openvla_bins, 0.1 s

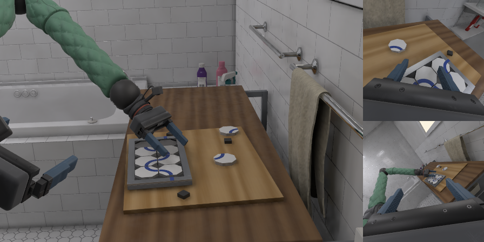R -213 35 639, 29 -26 92, 88 46 -15, 110. L -22 67 1197, 67 68 -30, -63 30 -72, 75. Base. Camera 1404, -4 -93 -36

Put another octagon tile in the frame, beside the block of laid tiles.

128 128 128 128 128 128 255 145 126 130 129 127 128 174 128 128 128
